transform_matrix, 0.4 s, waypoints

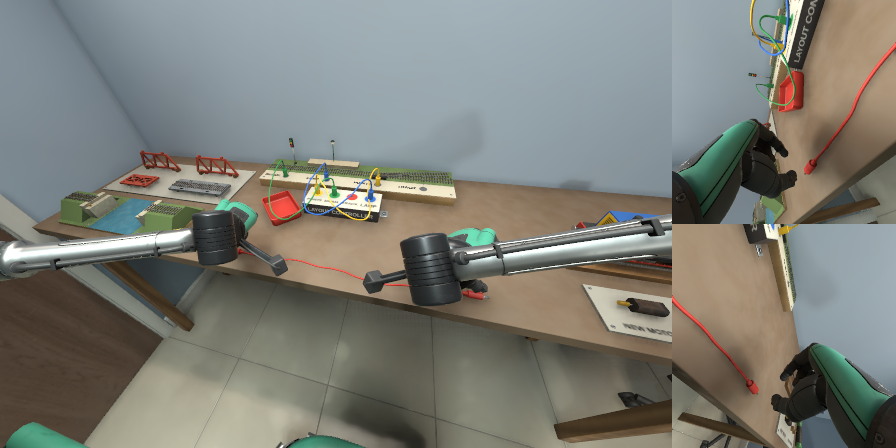R 462 -144 65, 6 -66 -75, 100 0 8, 12, tips 15 28 124, 15 66 125, 6 44 74, -10 41 66, -21 39 60. L 469 359 53, 8 64 -77, -100 1 -10, 12, tips 15 -28 124, 15 -66 126, 6 -43 74, -10 -40 66, -22 -39 59. Base. Head 15 31. Camera 183 23 418, 70 22 -68, 25 -97 -6
right matrix: 0.052 0.997 0.062 0.462 0.748 0.002 -0.664 -0.144 -0.662 0.081 -0.745 0.065; gripper: 0.012; thumb: 0.015 0.028 0.124; index: 0.015 0.066 0.125; middle: 0.006 0.044 0.074; ring: -0.010 0.041 0.066; little: -0.021 0.039 0.060
left matrix: 0.053 -0.995 0.084 0.469 -0.770 0.013 0.638 0.359 -0.636 -0.099 -0.765 0.053; gripper: 0.012; thumb: 0.015 -0.028 0.124; index: 0.015 -0.066 0.126; middle: 0.006 -0.043 0.074; ring: -0.010 -0.040 0.066; little: -0.022 -0.039 0.059
base: 0.000 0.000 0.000
head: 0.257 0.538

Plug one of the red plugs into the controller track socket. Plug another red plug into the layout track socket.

right matrix: 0.060 0.995 0.083 0.459 0.768 0.007 -0.641 -0.145 -0.638 0.102 -0.763 0.009; middle: 0.006 0.044 0.075; little: -0.021 0.039 0.059
left matrix: 0.043 -0.995 0.088 0.464 -0.769 0.024 0.638 0.359 -0.637 -0.095 -0.765 0.010; thumb: 0.015 -0.028 0.125; little: -0.021 -0.039 0.059
